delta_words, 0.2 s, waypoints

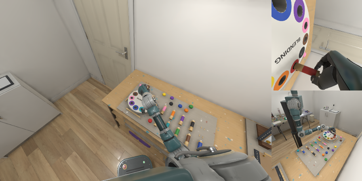R 91 593 493, 51 45 73, -82 -1 58, 8, tips 15 31 124, 16 62 125, 7 45 63, -11 43 56, -22 42 51. Base. Camera 716, 0 78 63, 100 0 0

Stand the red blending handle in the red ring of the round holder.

R down 16 close 8t501514496i502488496m500500500r500500500l501500500 B500500500
